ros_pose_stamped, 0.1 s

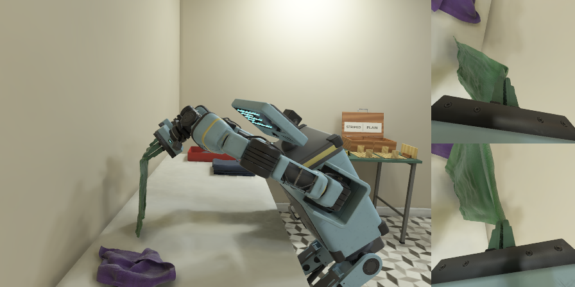R 708 -126 333, 78 15 -61, 62 0 79, 3. L 709 82 335, 79 -14 -60, 61 0 80, 3. Base. Camera 599 1206 597, -12 -98 -19, -99 12 3
right_pose: {position: {x: 0.7081, y: -0.1257, z: 0.3335}, orientation: {x: 0.611, y: 0.657, z: 0.357, w: 0.260}}
right_gripper: {position: 0.0031}
left_pose: {position: {x: 0.7092, y: 0.0823, z: 0.3349}, orientation: {x: 0.655, y: 0.609, z: 0.268, w: 0.357}}
left_gripper: {position: 0.0030}
base: {forward: 0.0000, left: 0.0000, turn_left: 0.000}

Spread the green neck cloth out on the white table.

right_pose: {position: {x: 0.6939, y: -0.1249, z: 0.3151}, orientation: {x: 0.616, y: 0.661, z: 0.348, w: 0.250}}
right_gripper: {position: 0.0008}
left_pose: {position: {x: 0.6966, y: 0.0826, z: 0.3169}, orientation: {x: 0.661, y: 0.616, z: 0.257, w: 0.344}}
left_gripper: {position: 0.0008}
base: {forward: 0.0000, left: -0.0002, turn_left: 0.000}
